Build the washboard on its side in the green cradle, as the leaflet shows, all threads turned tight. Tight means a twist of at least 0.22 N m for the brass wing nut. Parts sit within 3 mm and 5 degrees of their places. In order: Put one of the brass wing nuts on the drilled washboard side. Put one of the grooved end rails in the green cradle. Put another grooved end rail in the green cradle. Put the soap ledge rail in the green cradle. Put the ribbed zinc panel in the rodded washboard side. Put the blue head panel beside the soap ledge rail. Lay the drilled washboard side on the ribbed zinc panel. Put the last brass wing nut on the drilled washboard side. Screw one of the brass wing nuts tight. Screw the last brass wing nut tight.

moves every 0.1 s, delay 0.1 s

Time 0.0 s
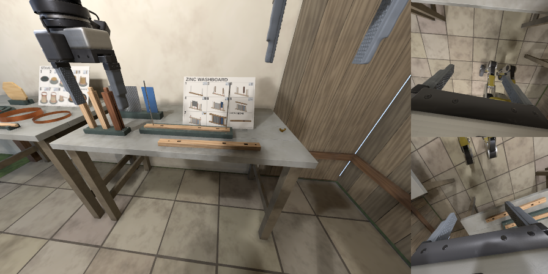C531 R541504307500600500404500527110e568471243 L443526321500600500596500473110e398489268 E516531

hold
B503500501
B511500502
B523500504
B534500506
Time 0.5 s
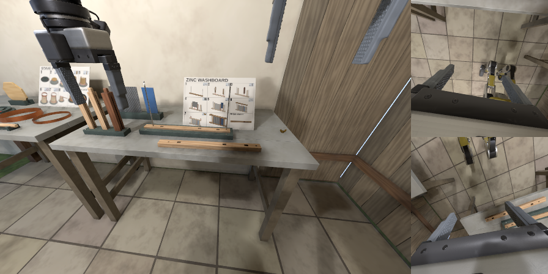C531 R541504307500600501404500527110e568471242 L443526321500600500596500473110e397489267 E516531

B544500508
B553501510
B560501511
B564501512
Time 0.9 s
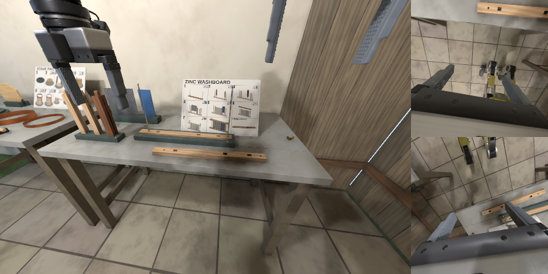C531 R541504307500600501404500527110e568471240 L443526321500600500596500473110e397489265 E516531

B566500512
B567501512
B565501512
B562501512
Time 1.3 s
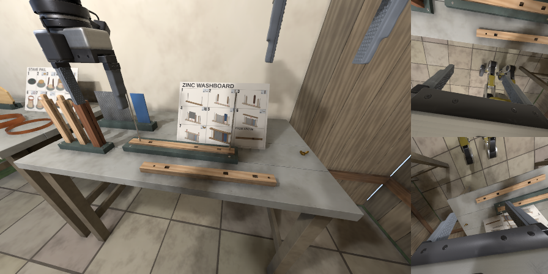C531 R541504307500600500404500527110e567471239 L443526321500600500596500473110e397489265 E516531

B557500511
B550500509
B541500507
B530500506
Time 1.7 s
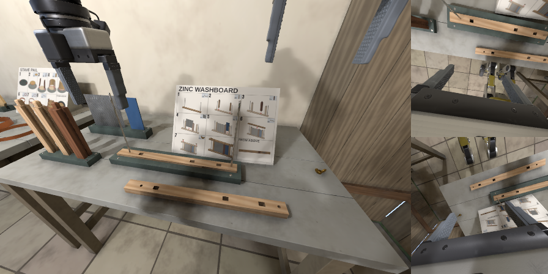C531 R541504307500600500404500527110e568471241 L443526321500600500596500473110e397488266 E516531

B519500504
B508500502
B502500503
B500500507
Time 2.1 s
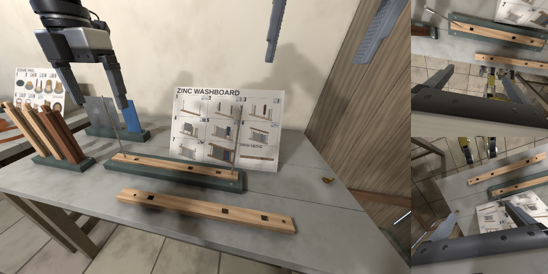C531 R541504307500600500404500527110e568471243 L443526321500600500596500473110e398488268 E516531

B500500512
B500500518
B501500524
B501500530
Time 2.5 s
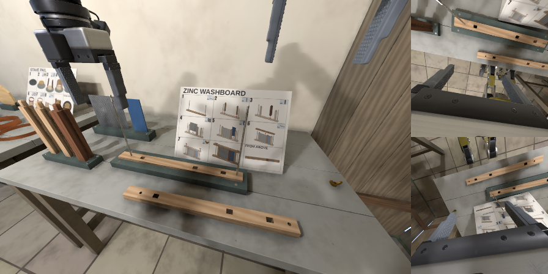C531 R541504307500600500404500527110e568471243 L443526321500600500596500473110e398489268 E516531

L499500500 B501500535
R499500500 B501500539
B501500544
B501500549
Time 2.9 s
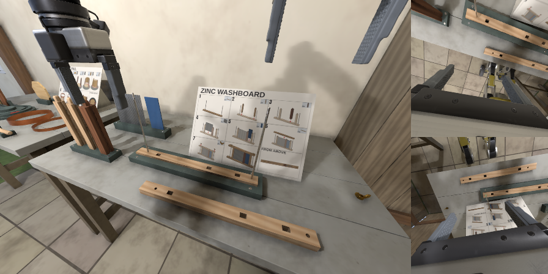C531 R541504307500600500404500527110e569471242 L443526321500600500596500473110e398489269 E516531

B501500554
B502500558
B502500562
B501500566
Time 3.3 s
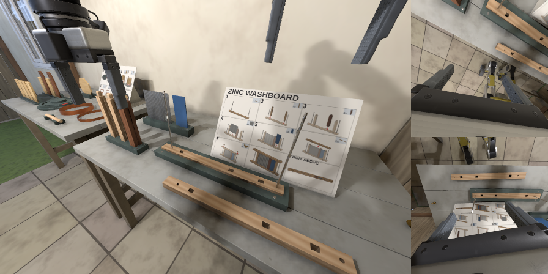C531 R541504307500600500404500527110e569471242 L443526321500600500596500473110e399489270 E516531

B501501570
L499500499 B501501573
R499500501 B502500576
B502500579
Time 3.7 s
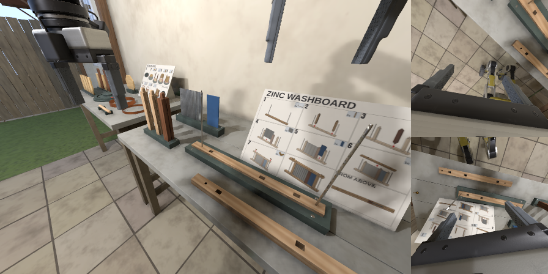C531 R541504307500600500404500527110e569471241 L443526321500600500596500473110e399489270 E516531

B502500581
B501500582
B501500584
B501500586
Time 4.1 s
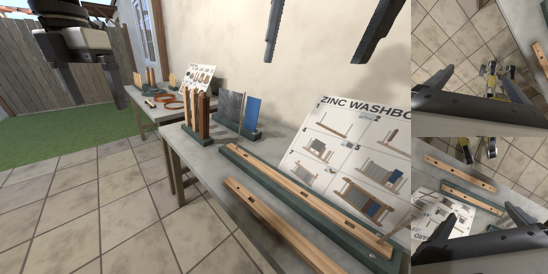C531 R540504307500600500404500527110e569471241 L443526321500600500596500473110e399489271 E516531

B502500587
B502500587
B502500587
B502500587
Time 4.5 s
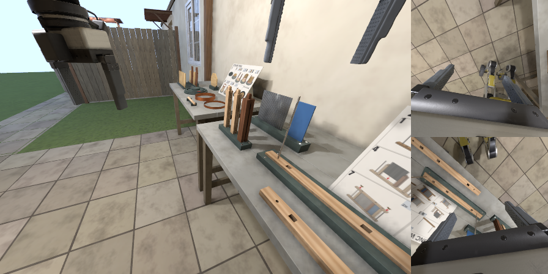C531 R540504307500600500404500527110e569471241 L443526321500600500596500473110e399489271 E516531

B502500587
B501500586
B501500585
B502501583
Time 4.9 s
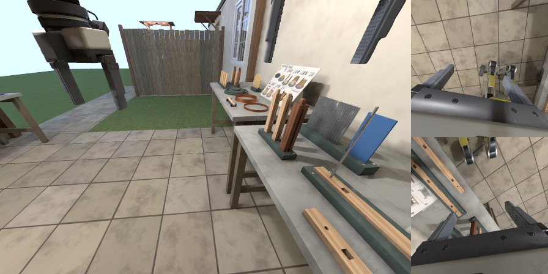C531 R540504307500600500404500527110e569471241 L443526321500600500596500473110e399489271 E516531

B502500581
B502500579
B501500576
B501500573
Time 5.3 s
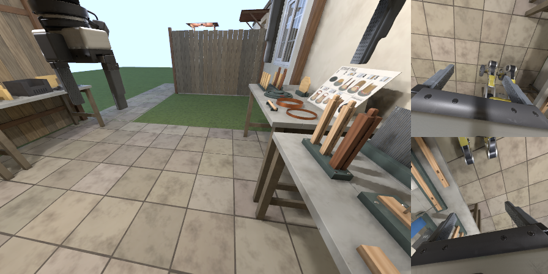C531 R540504307500600500404500527110e569471242 L443526321500600500596500473110e399489270 E516531

B501500570
B502500567
B502500563
B501500559
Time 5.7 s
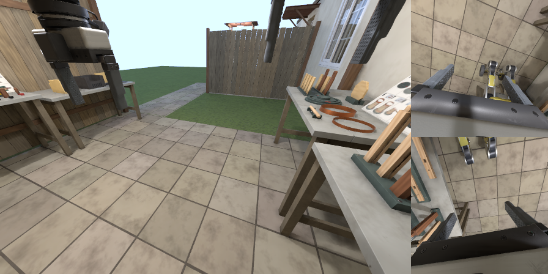C531 R540504307500600500404500527110e568471242 L443526321500600500596500473110e398489270 E516531

B501500554
R501500499 B501500550
R501500500 L501500501 B501500545
B501500540
